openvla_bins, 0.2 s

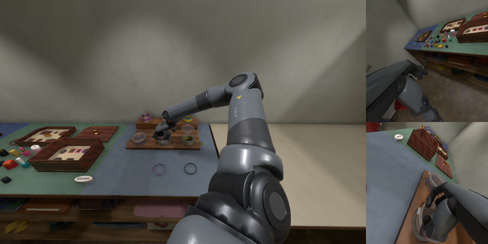R -129 111 768, 1 81 58, -98 -10 15, 8, tips 17 29 105, 25 63 106, 6 44 69, -13 41 61. L -558 264 73, 0 84 55, 87 27 -42, 96, tips 17 13 122, 29 -106 123, 6 -107 125, -18 -107 121. Base. Head -60 33. Camera 563, 0 -84 -54

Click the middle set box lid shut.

128 128 128 128 128 128 30 128 128 128 128 128 128 128 128 130 128 127 129 128 128 128 128 128 128 255 128 128 128 128 128 128 128 128 128 128 128 128 128 128 128 128 128
